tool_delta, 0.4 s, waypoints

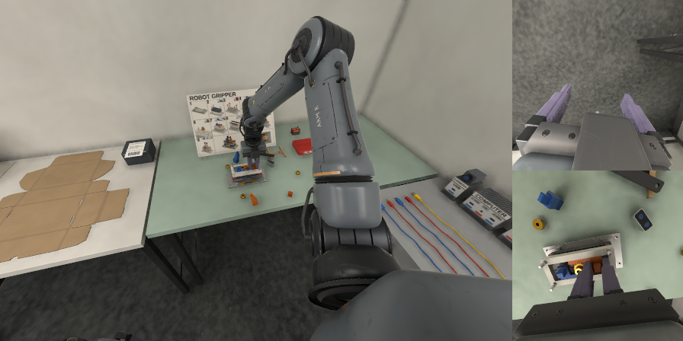R -13 571 629, 0 100 4, 97 0 23, 20. L -321 672 1, 0 100 0, 10 0 99, 94. Base. Head -84 44. Camera 1447, 0 69 72, 100 0 0

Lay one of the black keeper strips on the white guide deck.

R504521466500500511500 L500500500
